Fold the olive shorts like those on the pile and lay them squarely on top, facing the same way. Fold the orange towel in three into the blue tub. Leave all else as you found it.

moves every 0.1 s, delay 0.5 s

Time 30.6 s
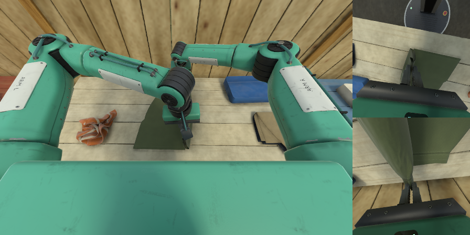C558 R507631411508591541400509501008e576557334 L507605300514599500401514501007e413552333 E500558

R494500499501500498500 L488502499497500497500
R492501499501500498500 L483503499496500496500
R491501499501500497500 L481504498495501497500
R491501499501500497500 L481505498495501497500
R490502498501499497500 L480506499495501496500
R491503499502499496500 L478508499494501496500
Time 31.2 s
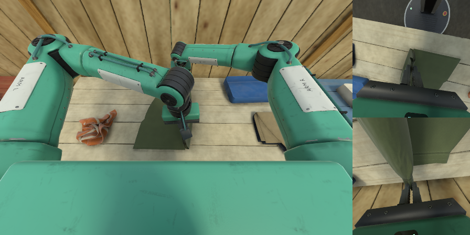C558 R506631411509591541400509501008e575557335 L506605300514599499401514501007e411553332 E500558

R489504499502500496500 L477510499494501496500
R489505499501500496500 L476511499495501495500
R489505499502500496500 L476512499495502495500
R489506499502500496500 L476514499496502495500
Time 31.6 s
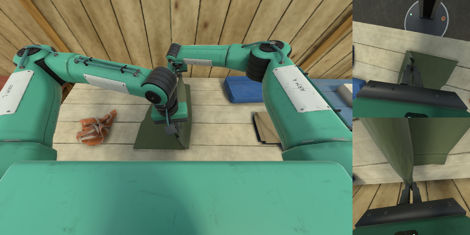C558 R503632411512590542401513501008e570557335 L498607300519598492402519500007e399558328 E500558

R490507499502500496500 L476517499497501495500
R490508498502499496500 L477518498498500495500
R490508498501499496500 L478519498499500495500
R491509499501500495500 L479520499500500495500
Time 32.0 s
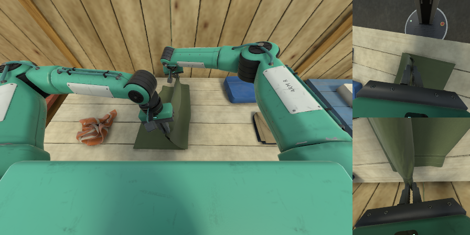C558 R498634411518588544402519500008e563559335 L488612300526595483404527500007e382565319 E500558

R491509499502500495500 L480521499501500495500
R492510499502499496500 L482522499502499495500e479503470
R494510499502499496500 L484522499502499496500
R495510499502499496500 L485523499503498496500
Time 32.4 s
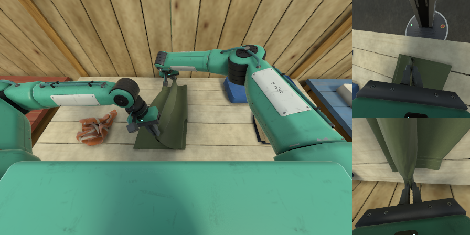C558 R493638411523586546403525500008e555561335 L478619301534592478406535500007e367571305 E500558

R494510499502499496500 L486523498504498495500
R495511499501500496500 L488522498505498495500
R496510499501500497500 L490522499505497496500
R497509499502499497500 L492521499503498496500
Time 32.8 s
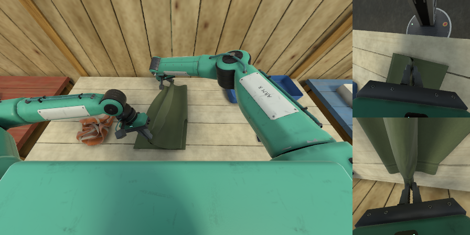C558 R489642411528583548405532500008e547565334 L469629301541589479409542500007e356574291 E500558

R498509499502499496500 L493520499501499496500
R499508499501499497500 L495519499501500497500
R499507498501500497500 L496517499501500497500
R500506499 L497515499500500497500
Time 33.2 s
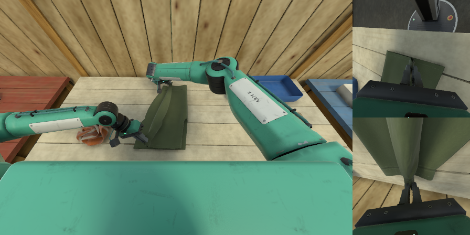C558 R486648411533580550408538501008e539569332 L462640301549586486413549500007e349576279 E500558

R499505499501499498500 L497512498500500498500
R501503499 L499507499500500499500
hold
hold
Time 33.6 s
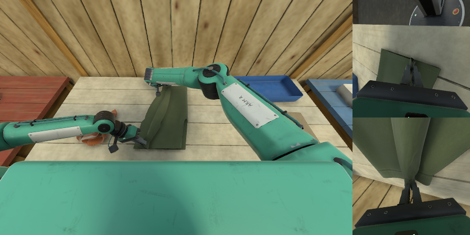C558 R484652411537577552410543500008e534573330 L459649301554584489416554500007e347578272 E500558

hold
hold
hold
hold
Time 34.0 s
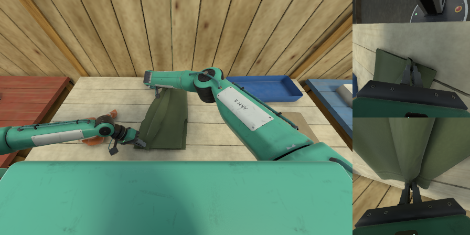C558 R484655411539575553411546500007e531576328 L457655301557582490418557500007e347579270 E500558

L502499498
hold
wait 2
R504498499500500500514 L504499499500500500515
R507498499500500500528 L507498499500500500529
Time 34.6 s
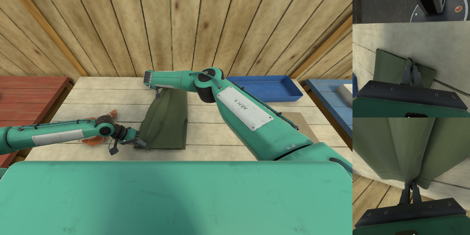C558 R484655411539575553411546500007e531576328 L457655301557582490418557500007e347579270 E500558

R507497499 L507497499
R505497499500500500513 L505496500500500500512
R503495499 L503495499
R502494498 L501494499
R500490497 L497491500
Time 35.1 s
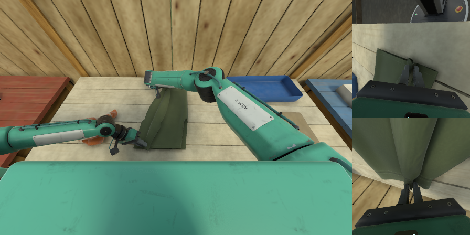C558 R485654411539575553411546500022e531576329 L459655301557582489418557500023e347579271 E500558

R497487495 L492488500
R495483493 L487484500
R494480492 L485482502
R496479493499502502500 L487482503501501501500
